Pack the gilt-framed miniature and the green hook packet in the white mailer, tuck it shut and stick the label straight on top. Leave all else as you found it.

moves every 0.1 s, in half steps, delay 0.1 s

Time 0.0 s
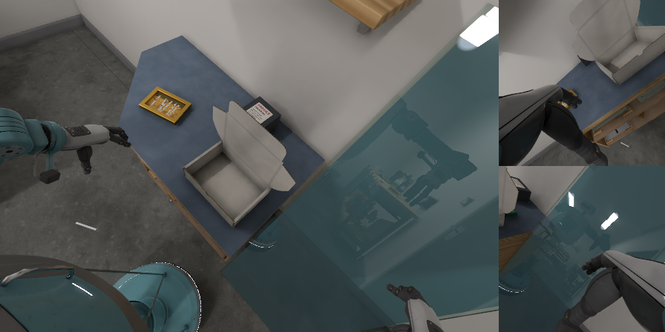C562 R592625235500600500562500579096t515488623i521606624m504606625e556570146 L428644323500600500438500421096t515512623i521394624m504394625e354624274

hold
E510500
E535500
E569500
E599500
E616500
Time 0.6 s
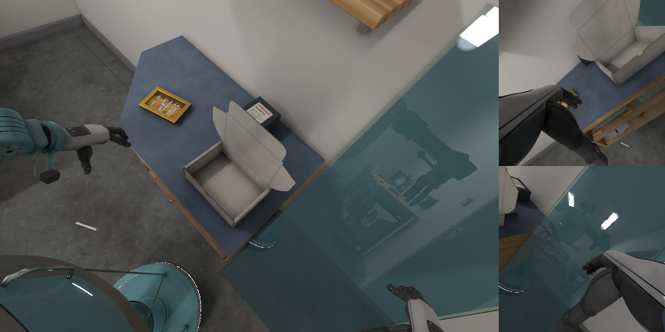C562 R592625235500600500562500579096t515488623i521606624m504606625e556570146 L428644323500600500438500421096t515512623i521394624m504394625e354624274

E615500
E595500
E560500
hold
hold
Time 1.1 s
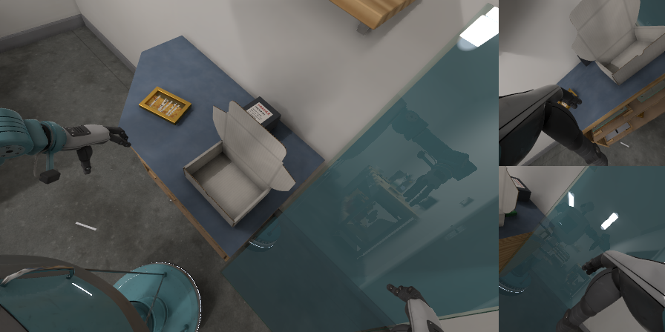C562 R592625235500600500562500579096t515488623i521606624m504606625e556570146 L428644323500600500438500421096t515512623i521394624m504394625e354624274

hold
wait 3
E499500
E486498
E460496
E426493
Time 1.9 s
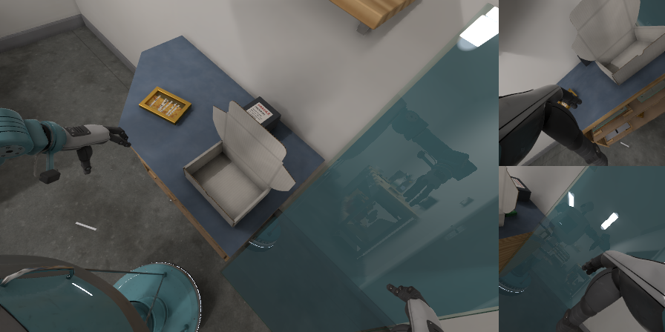C562 R592625235500600500562500579096t515488623i521606624m504606625e556570146 L428644323500600500438500421096t515512623i521394624m504394625e354624274

E395490
E372487
E362486
E364486
E380488
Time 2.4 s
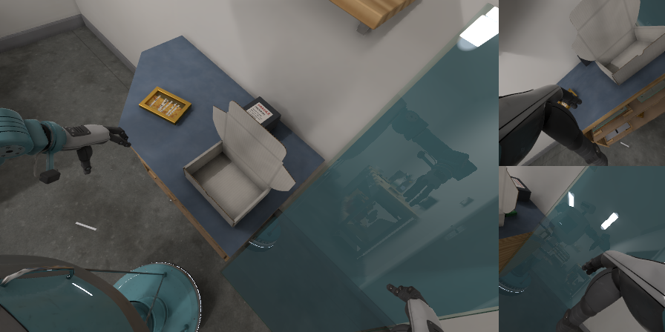C562 R592625235500600500562500579096t515488623i521606624m504606625e556570146 L428644323500600500438500421096t515512623i521394624m504394625e354624274

E408491
E443494
hold
hold
hold
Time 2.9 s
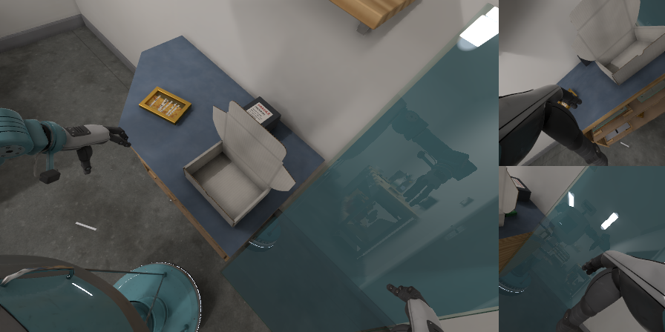C562 R592625235500600500562500579096t515488623i521606624m504606625e556570146 L428644323500600500438500421096t515512623i521394624m504394625e354624274

hold
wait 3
B500505499
B500515497
B500527494
B500537492
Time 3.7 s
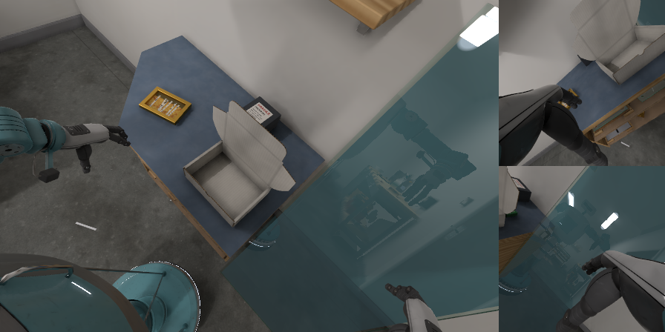C562 R590625236500600500562500578096t515488623i521606624m504606625e551570148 L426643326500600500438500422096t515512623i521394624m504394625e350624278

B501546490
B501554489
B501560488
B501564487
B501565486
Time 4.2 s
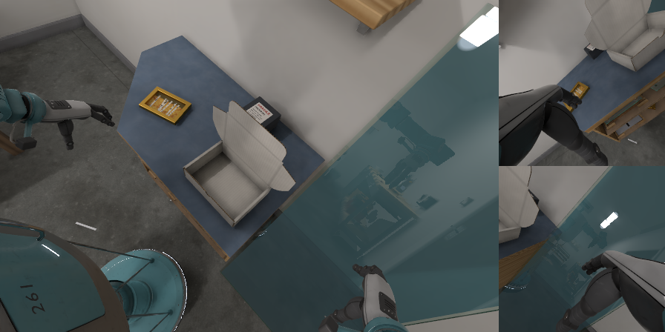C562 R568625248500600500565500576096t515488623i521606624m504606625e525570163 L409644344500600500435500424096t515512623i521394624m504394625e330624301

B501565486
B501562486
B500558487
B500552489
B500544491
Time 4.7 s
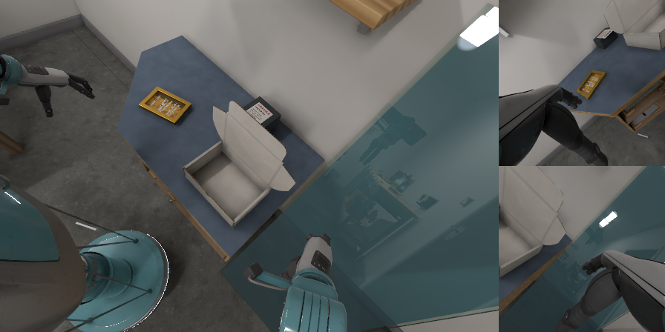C562 R543624263500600500569500572096t515488623i521606624m504606625e496570180 L389644368500600500431500428096t515512623i521394624m504394625e309624328

B501534493
B501523495
B500512497
hold
hold
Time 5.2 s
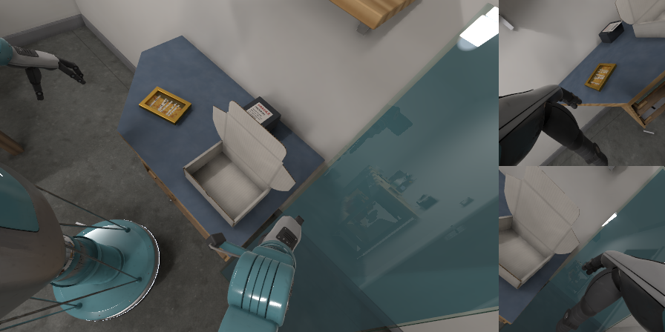C562 R534624270500600500571500571096t515488623i521606624m504606625e487570186 L381644377500600500429500429096t515512623i521394624m504394625e302624337

hold
hold
hold
hold
hold
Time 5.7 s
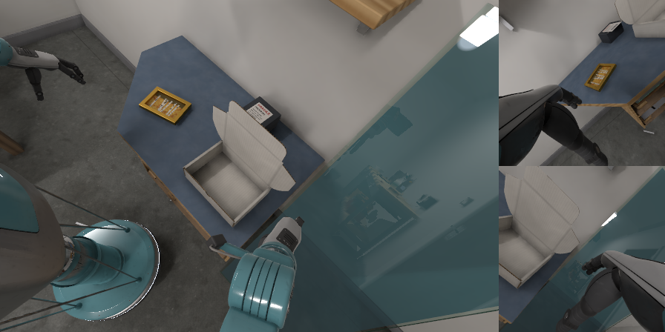C562 R534625269500600500571500571096t515488623i521606624m504606625e487570185 L382644377500600500429500429096t515512623i521394624m504394625e302624337

hold
hold
R499500502
R495502506505502504500
R486504514509504511500
R478506523515508516500
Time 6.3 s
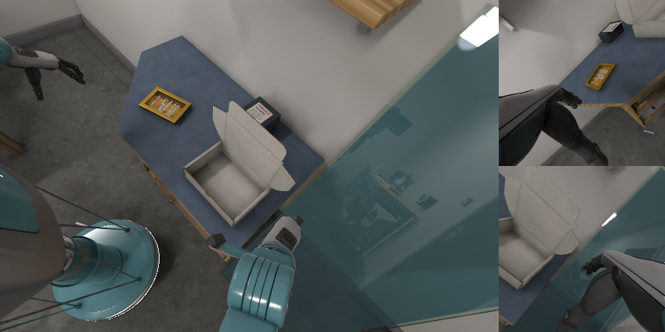C562 R532625271497600503572500570096t515488623i521606624m504606625e487571186 L382644377500600500429500429096t515512623i521394624m504394625e302624337

R469506534522512524500
R459506542528516532500
R450504550533520541500
R443500554538524551500e497522500
R440494559542530559500e497526503
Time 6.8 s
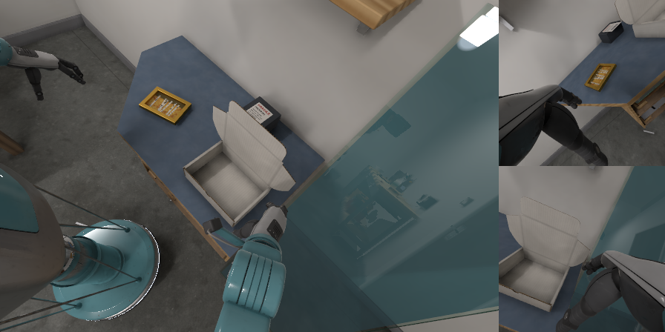C562 R520626284469589532581508558096t515488623i521606624m504606625e488574186 L382644377500600500429500429096t515512623i521394624m504394625e302624337

R440488559545536567500e496526502
R445476558548540577500e494526500
R455470553547546587500e493530502
R468464547546550597500e490532499
R485462537546554607500e485534496
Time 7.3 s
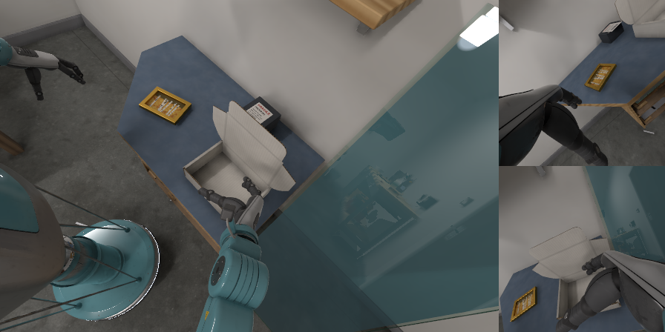C562 R506617300445530578579549536096t515488623i521606624m504606625e486582186 L382644377500600500429500429096t515512623i521394624m504394625e302624337

R503464524546560615500e481536492
R525474508546564623500e476536488
R543488489545566630500e473536485
R559506471547570634500
R573524451550572636500
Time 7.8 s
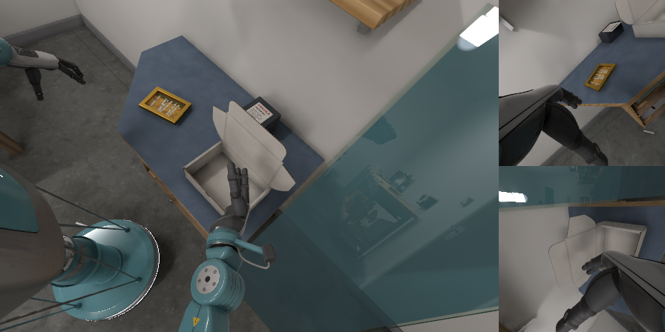C562 R516609301512459590512591540096t515488623i521606624m504606625e479591183 L382644377500600500429500429096t515512623i521394624m504394625e302624337

R584516440553572626500
R590492437556568607500
R586476436556562592500e479518490
R578482432555558583500e477522493
R564496428554554582500e477522493
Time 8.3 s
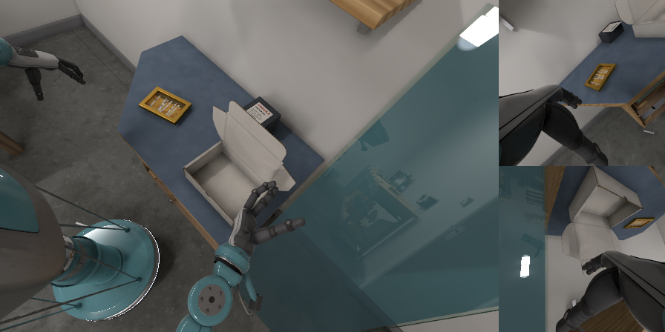C562 R542609282590478538476546585096t515488623i521606624m504606625e472597180 L382644377500600500429500429096t515512623i521394624m504394625e302624337

R549506426554552582500e477520493
R534512432552546578500e480516493
R522508440550540574500e481514494
R511504449548536570500e484514497
R498502459545530564500e484514497
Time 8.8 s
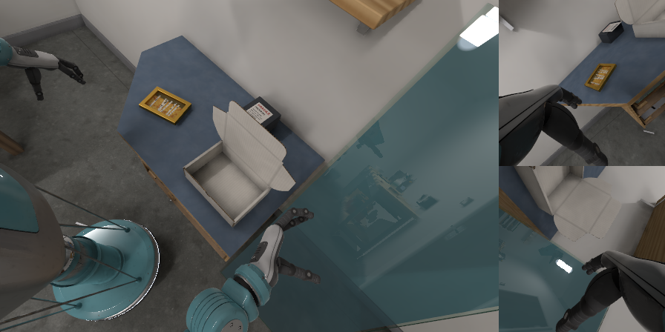C562 R550613263593538502501491600096t515488623i521606624m504606625e467601178 L382644377500600500429500429096t515512623i521394624m504394625e302624337

R489500467542524562500e484512497
R479498472540520560500e484510494
R473496480539516556500e487508497
R468494486535512551500e487510497
R467488490531508547500e488506495
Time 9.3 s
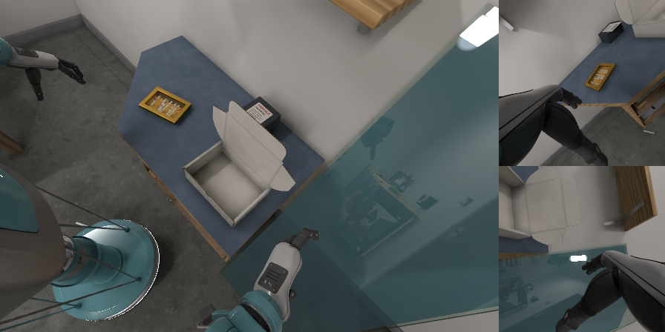C562 R544614257565576508528466589096t515488623i521606624m504606625e464603177 L382644377500600500429500429096t515512623i521394624m504394625e302624337

R464486493528506542500
R465484494526504538500
R467482496523502532500
R470482495518500528500
R473484498516498524500
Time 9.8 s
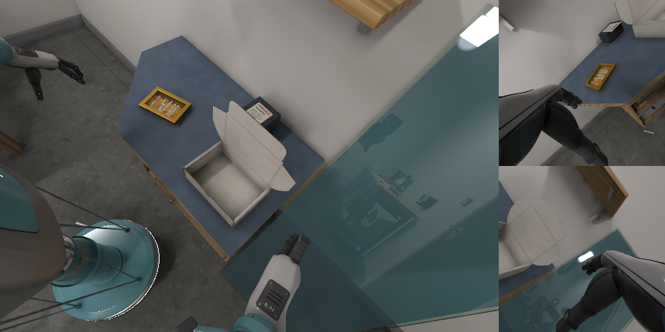C562 R533610256534590528546458578096t515488623i521606624m504606625e460605176 L382644377500600500429500429096t515512623i521394624m504394625e302624337

R477488499513498519500
R484490500510498513500
R490492499505500510500
hold
hold
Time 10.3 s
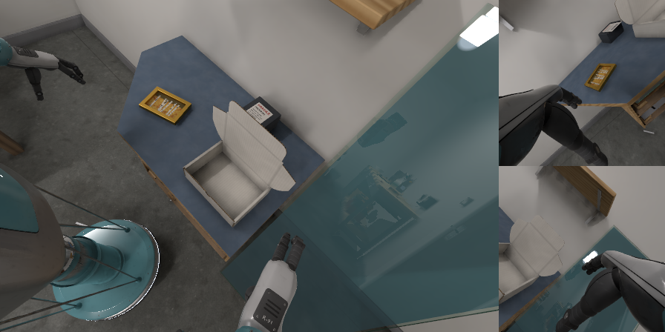C562 R529607256524591535551458575096t515488623i521606624m504606625e460605176 L382644377500600500429500429096t515512623i521394624m504394625e302624337

R500500500
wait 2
L521490515501516496500t500496501i500505501m500505500
L545480533501532493500t500490501i500510501m500511500
L563472546502546488500t500489501i500512501m500512500
L572468551503554487500t500487500i500512500m500512500
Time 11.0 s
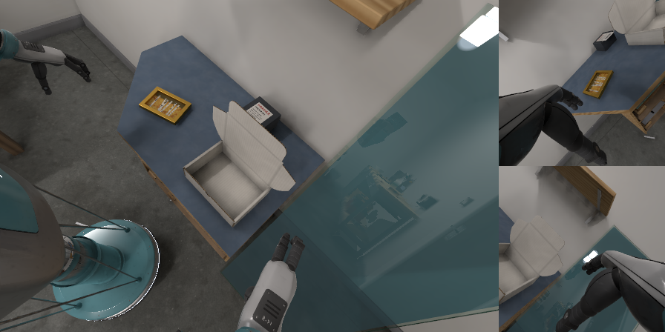C562 R529607256524591535551458575096t515488623i521606624m504606625e460605176 L390640383504600500417504445085t515503624i521404626m504403625e305622347

L575464553502556486500t500488500i500511500m500512500
L577464555502556486500t500488500i500511500m500512500e560476577
L577464555502556486500t500487500i500511500m500512500e572478569
L577464555503556484500t500488500i500512500m500512500e582476564
L577464555503554484500t500490500i500512500m500512500e593472560
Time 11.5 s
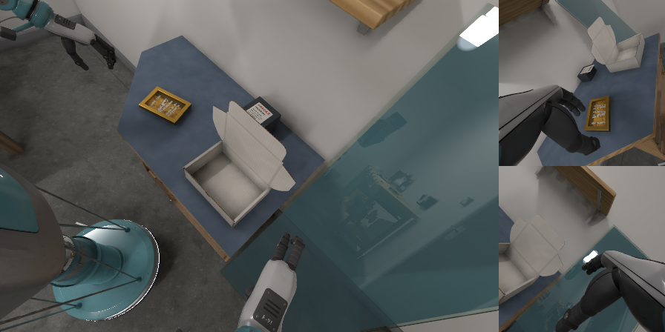C562 R529607256524591535551458575096t515488623i521606624m504606625e460605176 L410631397516599496401515493049t515485624i521421626m504421625e322615367

L577464555502554486500t500492500i500505500m500505500e605466555
L575466553503554487500t500498500i500504500m500505500
L571468552503550487500t500497500m500502500
L556474539503538490500i500504499
L535482524504526493500t500490498i500508498m500504499
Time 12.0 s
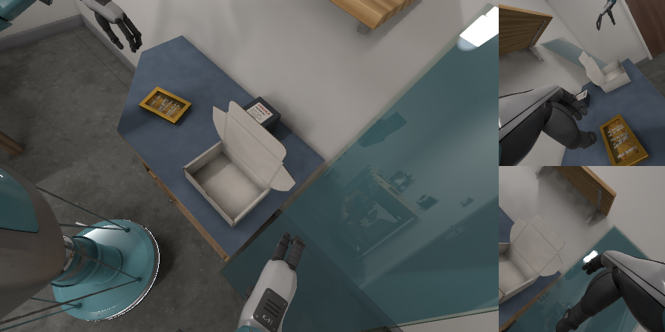C562 R529607256524591534551458575096t515488623i521606624m504606625e460605176 L430622409524596488411526537034t515478624i521430625m504429625e350603379

L515494513t500498500i500501500m500501500
Li500498501
L499500502500500500500t500504501i500496501m500498500
L500500500m500499500
hold
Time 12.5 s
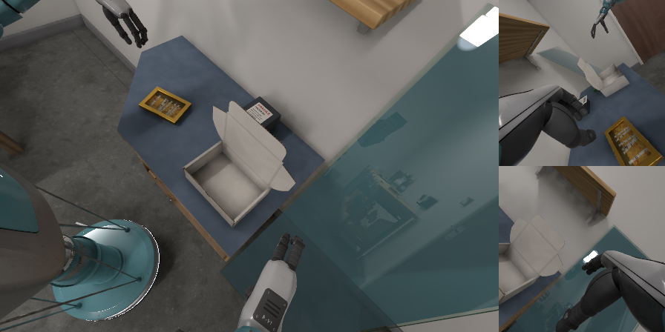C562 R529607256524591535551458575096t515488623i521606624m504606625e460605176 L432621411525596488414528542032t515476625i521430625m504430625e354600380

L500502500
R500506500e500510503 L500508500e500510500
R500518500e500524506 L500518500e501522498
R502530501e499536507 L500530500e503536500
R502540501e499544507 L502540501e502546501
R500548500e498552509 L500550500e500552503
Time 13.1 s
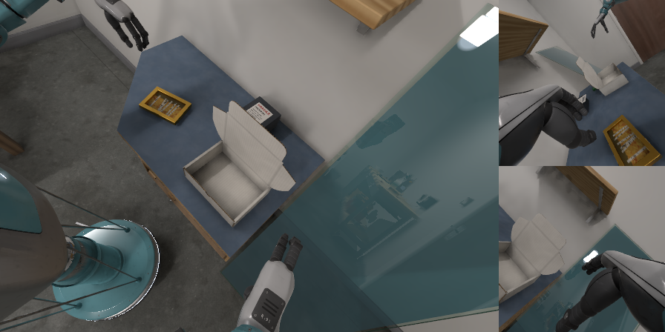C562 R529612256524591535551458575096t515488623i521606624m504606625e459612177 L431626411525596488414527542032t515477625i521430625m504430625e355607380

R500554500e495554509 L500554500e499554502
R500548500e496550507 L500548500e500552503
R500544500e499546507 L500544500e502550504
R500542500e500546506 L500542500e499548504
R500540500e502544507 L500542500499500502500e500548506
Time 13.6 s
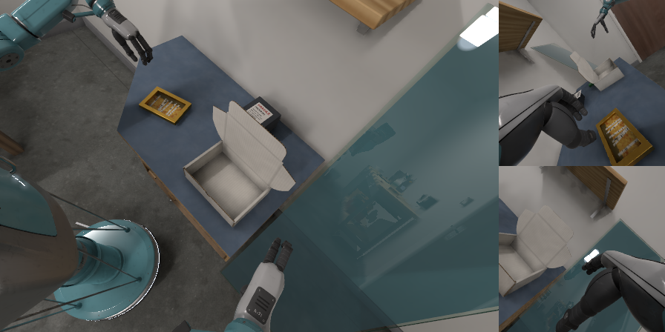C562 R529625256524591535551458575096t515488623i521606624m504606625e458625179 L432639411525596488414528542032t515477625i521430625m504430625e354621381

R500540500e502546507 L500542500e500550506
R502542501e502546507 L500542500e499552504
R502544501e499546507 L500544500e498552506
R500544500e499546507 L499544502e498550506
R498544499e499546507 L499542502e498550506
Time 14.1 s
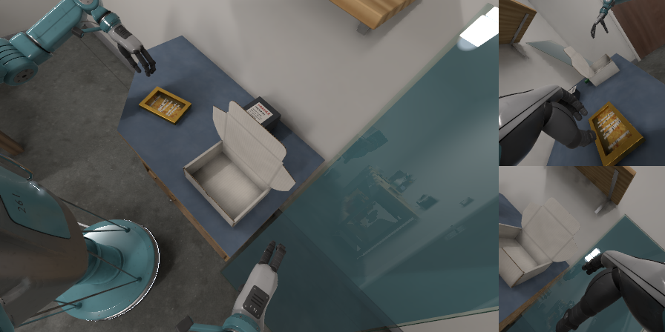C562 R529636256524591535551458575096t515488623i521606624m504606625e458638181 L432651411524596487413527542032t515477625i521430625m504430625e354634382

R500544500e499546507 L500544500e498552506
R500542500e501546508 L501542498e498552506
R500542500e499546507 L500542500e498552506
R500544500e498548509 L500542500e496552507
R498544499e498548509 L500542500e496552507
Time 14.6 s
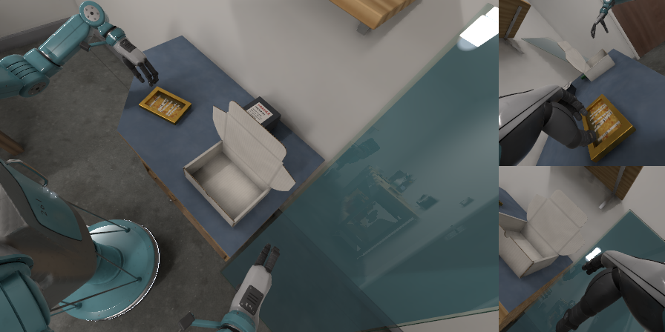C562 R529648256524591535551458575096t515488623i521606624m504606625e457650183 L431662411524596487413527542032t515477625i521430625m504430625e353648384

R498534499e502546507 L500534500e495548509
R498524499e505538507 L500524500501500498500e497540510
R500512500e503522505 L500510500e498524506
Le499506502
hold
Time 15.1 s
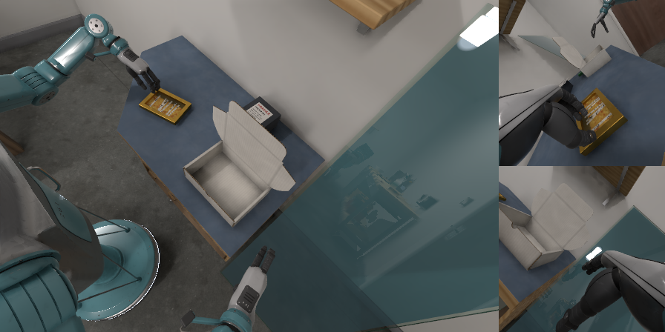C562 R529654256524591535551458575096t515488623i521606624m504606625e458658184 L432668411525596488414528542032t515477625i521430625m504430625e353656386

hold
R500502500 L500504500
hold
L497506497
L493514496500498500500
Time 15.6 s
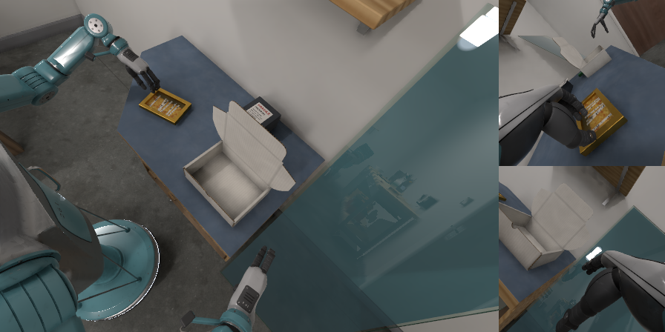C562 R529654256524591535551458575096t515488623i521606624m504606625e458658184 L431668411525596488414528542032t515477625i521430625m504430625e353656386

L490520497
L493524499
L497520500
L500510500
hold
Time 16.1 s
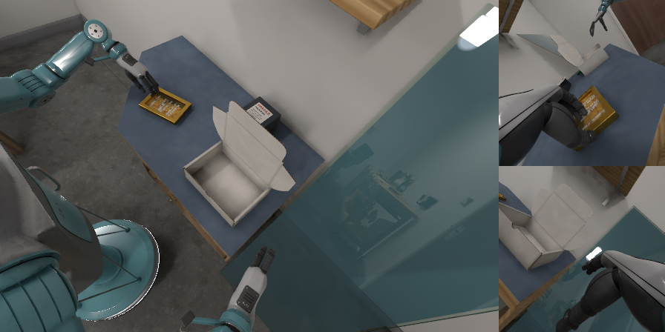C562 R529654256524591535551458575096t515488623i521606624m504606625e458658184 L430673410525596488413528542032t515477625i521430625m504430625e350658384

hold
L500514500t500496500i500503500m500502500
L500526500t500494500i500505500m500505500
L500528500i500505500
L500522500t500495500i500505500m500505500
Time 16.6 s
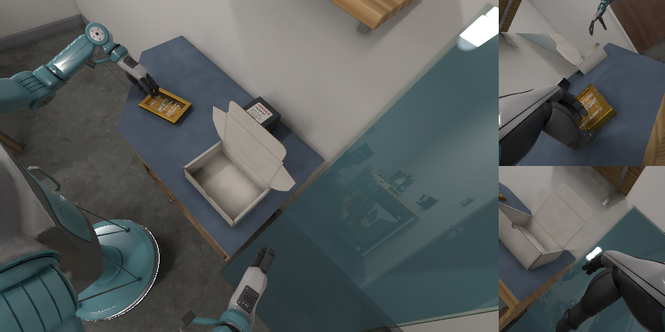C562 R529654256524591535551458575096t515488623i521606624m504606625e458658184 L430677410525596488413528541025t515473625i521433625m504433625e350660383

Lt500495500i500505500m500505500
L501508498i500505500m500505500
Lt500496500i500501500m500505500
Lt499500500i500501500m500501500
Lt500492498i500506498m500502499
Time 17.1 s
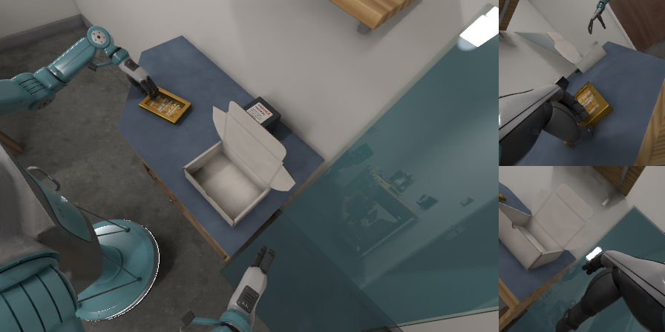C562 R529654256524591535551458575096t515488623i521606624m504606625e458658184 L430678410525596488413527541014t515467624i521438626m504438626e350660383

Lt501485494i499511496m500504497
Lt502480493i499514495m500507497
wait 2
L500488500
L500470500
L502434501
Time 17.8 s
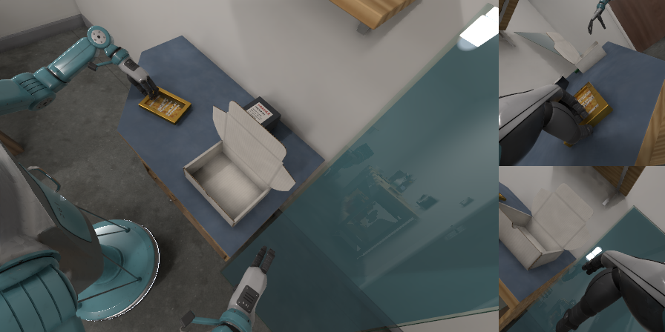C562 R529655256524591535551458575096t515488623i521606624m504606625e458658184 L430676410525596488413527541012t515465624i521439625m504439625e350659384

L501408498
L506400487498502499500
L516410469500504500500
L531438442500508500500
L543466416500512500500
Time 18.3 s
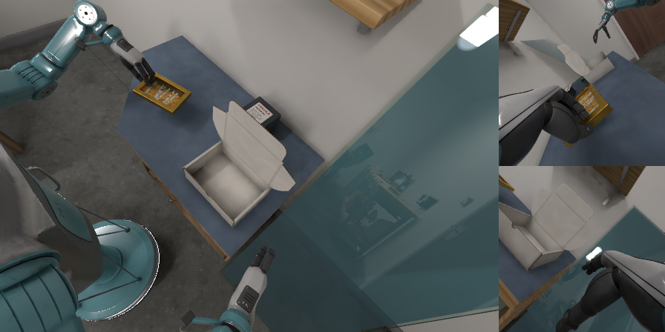C562 R529654256524591535551458575096t515488623i521606624m504606625e458658184 L433654404524596488414527544012t515465624i521439625m504438625e355652388

L551486399500514500500
L556494390500516500500
L559498390500516500500
L563500391500516503500
L571500398500514503500
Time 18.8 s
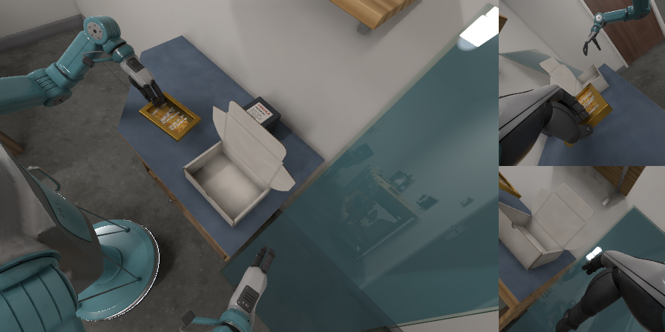C562 R529654256524591535551458575096t515488623i521606624m504606625e458658184 L448652376520597486421524556012t515465624i521439625m504438625e367655384

L580498403500514500500
L586498408500514500500
L591498414500512500500
L597498420498510499500i499514495m501508497e571460487
L600498422500508497500e564440499
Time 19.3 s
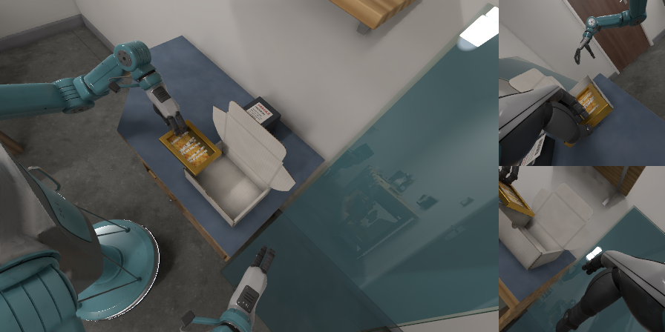C562 R529655256524591535551458575096t515488623i521606624m504606625e458658184 L471652351516597484428523565012t515465624i521439625m504438626e389650378

L602500429501504498500e571444481
L601500431e580458455
L590500437498502499500e571462450
L574498450500504497500e556456461
L551498467e536462476
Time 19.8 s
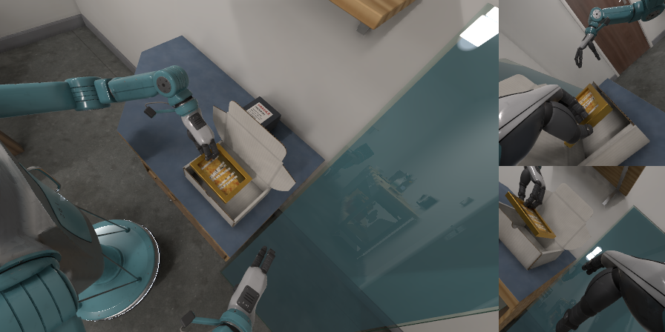C562 R529654256524591535551458575096t515488623i521606624m504606625e458658184 L493652335515598484430522568012t515465624i520439625m505439626e404639370

L532498480e522476487
L515498492e510490495
hold
hold
hold
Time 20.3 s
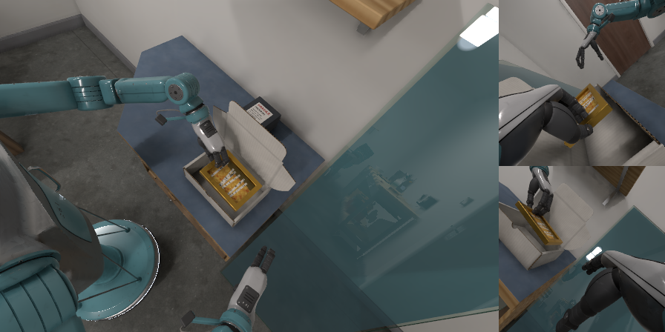C562 R529654256524591535551458575096t515488623i521606624m504606625e458658184 L499652331516598485430522568012t515465624i520439625m505439626e410634367

L503520505498502499500e497502503
L506542508e498502506
L505562507498502499500e491508508
L502572504e491510511
L499572502e492510509
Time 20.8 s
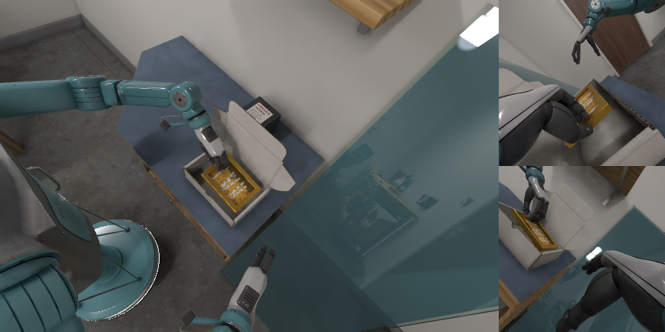C562 R529654256524591535551458575096t515488623i521606624m504606625e458658184 L500664332516597484432523569012t515465624i520439625m505439626e408635368

L499566502e495510506
L500550500e497510500
L500536500500500500500e500506497
L500524500e501500498
L500516500e502498501
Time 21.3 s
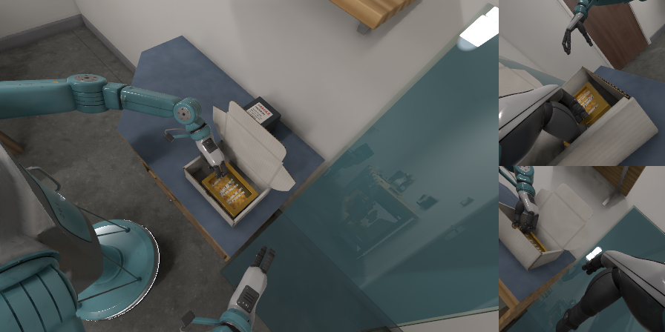C562 R529654256524591535551458575096t515488623i521606624m504606625e458658184 L500677332516597484432523569012t515466624i520440625m505439625e407636368

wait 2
L500504500
hold
Lt501486495i500509497m500505498
L500500500t500495499i500503499m500502499
L500494500t500501500i500499500m500499500
L500480500t500501500i500499500m500498500
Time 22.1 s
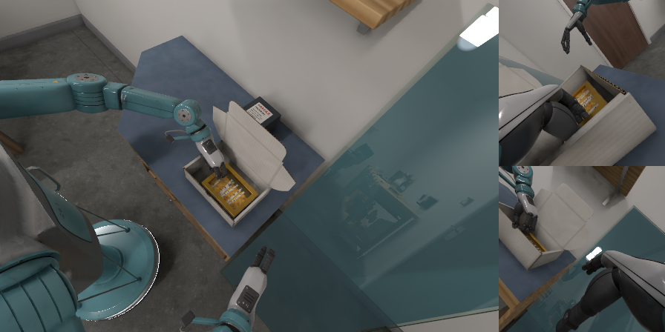C562 R529655256524591535551458575096t515488623i521606624m504606625e458658184 L500677332516597484432523569014t515467624i520439625m505439625e407636369

L499460502t500501500i500498500m500498500
L496440505503500503500t500502500i500498500m500498500
L492428509503500505500t500506500i500494500m500494500
L483428520505498507500m500495500
L473440529505498507500
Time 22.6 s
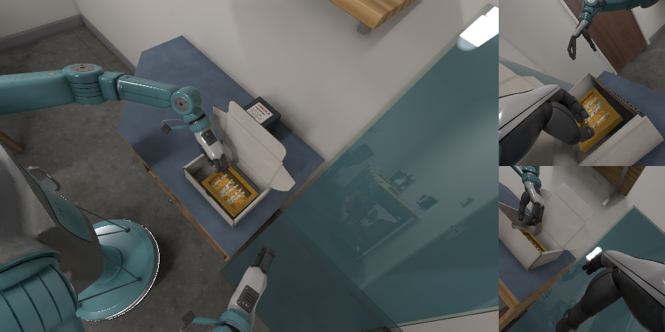C562 R529654256524591535551458575096t515488623i521606624m504606625e458658184 L498662334513598486430519569024t515472624i520434625m505433625e407628373

L463462537506498505500i501498500e475470536
L459486542506498505500
L466516534
L480536520
L492546509
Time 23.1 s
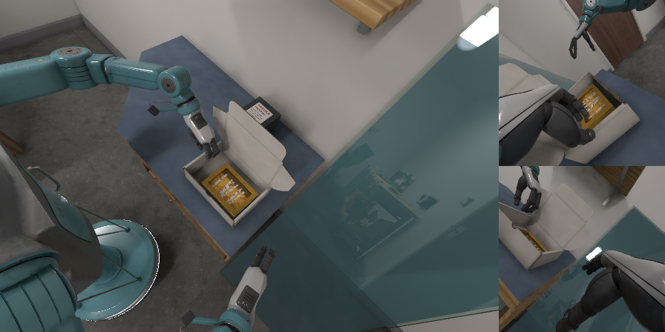C562 R529654256524591535551458575096t515488623i521606624m504606625e458658184 L490661343510599490429514569027t515474624i521432625m504432625e400626380

L497544503
L500536500
L500526500
L500516500
hold
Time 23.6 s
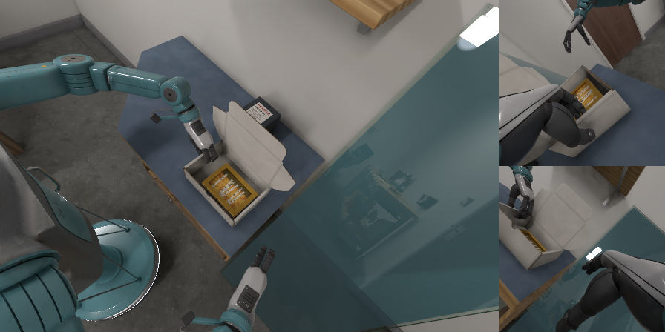C562 R529654256524591535551458575096t515488623i521606624m504606625e458658184 L489669343510599490429514569027t515474624i521432625m504432625e400631379

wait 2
Rt500505501i500495501m500494500 Lt500495500i500505500m500505500
Rt500510501i500490501m500489500
Rt500507502i500495501m500496500 Lt500495500i500505500
Rt500502500i500499500m500499500 Lt500496500i500505500m500505500
Rt500501500i500501500m500499500 Lt500496500i500505500m500505500
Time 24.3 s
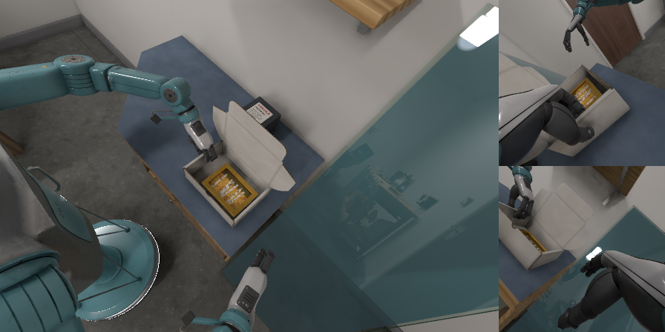C562 R529654256524591535551458575088t515495625i521598626m504599625e458658184 L489669343510599490429514569017t515469624i521437625m505437625e399631379

Rt500506501i500495501m500496500 Lt500496500i500505500m500505500
Rt500501500i500498500m500498500 Lt500496500i500505500m500505500
Rt500502500 Lt500496500i500505500m500505500
Rt500507500i500496500m500498500 Lt500499500i500501500m500501500
Rt500498500i500501500m500499500 Lt501494498i499504498m500502498
